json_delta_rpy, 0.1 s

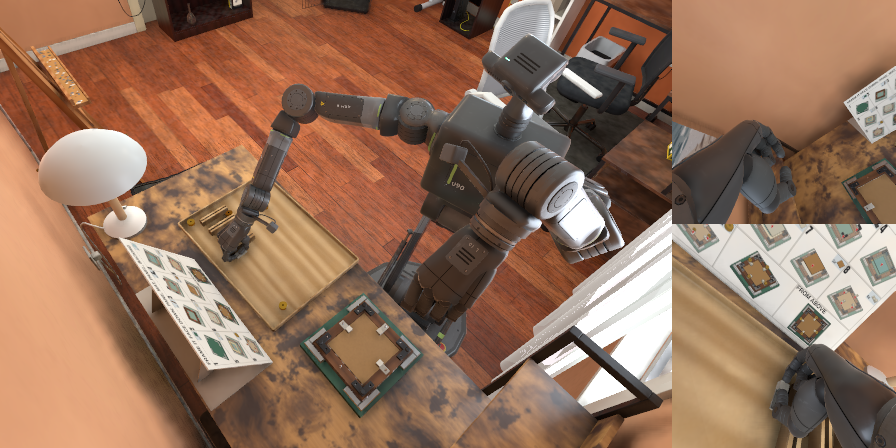R 451 -532 6, 0 1 -100, 98 -20 0, 3, tips 18 33 106, 19 58 108, 7 44 68, -10 40 60, -21 40 55. L 581 34 621, 0 0 -100, -97 25 0, 6, tips 17 -32 106, 18 -62 108, 6 -43 74, -10 -41 66, -22 -39 59. Base. Camera 893 35 1145, -53 -27 -81, -56 82 8

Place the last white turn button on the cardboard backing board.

{"right": {"position": {"x": 3.4, "y": 4.9, "z": 0.3}, "grip": 0.00, "middle": {"middle_x": 0.0, "middle_y": 0.0, "middle_z": -1.5}, "ring": {"ring_x": 0.0, "ring_y": 0.5, "ring_z": -1.4}, "little": {"little_x": -0.1, "little_y": 0.7, "little_z": -1.1}}}
